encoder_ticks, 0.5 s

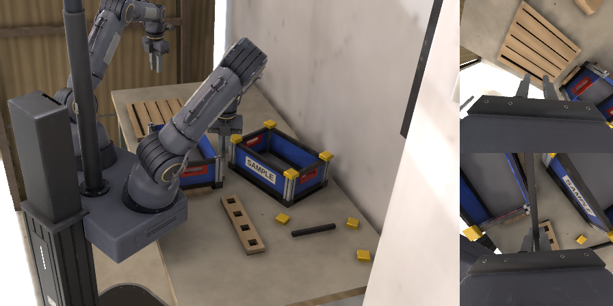R joints 10 29 30 119 -44 51 7, 383 -135 163, 1 2 -100, 68 -73 -1, 11. L joints -5 44 -39 64 8 71 -27, 561 399 223, 0 0 -100, -1 -100 0, 26. Torso joints 580. Base. Camera -705 -1095 1086, 64 55 -54, 67 -74 4
2163,2379,2393,3396,1551,2624,2130,11,1995,2544,1599,2773,2142,2856,1744,26,580,0,0,2048

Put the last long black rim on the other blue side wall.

2046,2573,2413,3225,1480,2684,2069,0,1995,2543,1599,2774,2142,2857,1744,26,580,0,0,2048
